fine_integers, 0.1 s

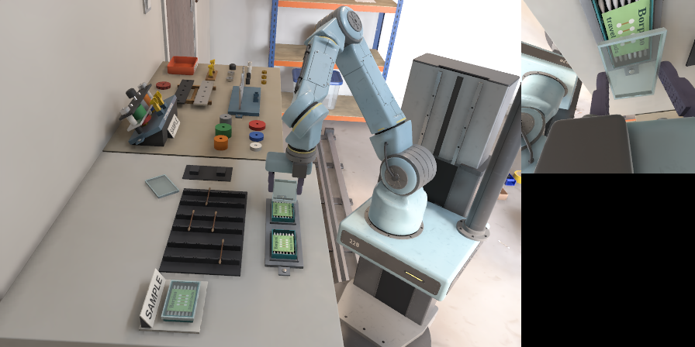R 361 -144 59, -1 0 -100, 59 -81 0, 56. Camera 1060 328 639, -64 -54 -54, -67 74 5
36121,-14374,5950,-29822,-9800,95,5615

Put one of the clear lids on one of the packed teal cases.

38249,-13140,5964,-29628,-10577,-3,5332
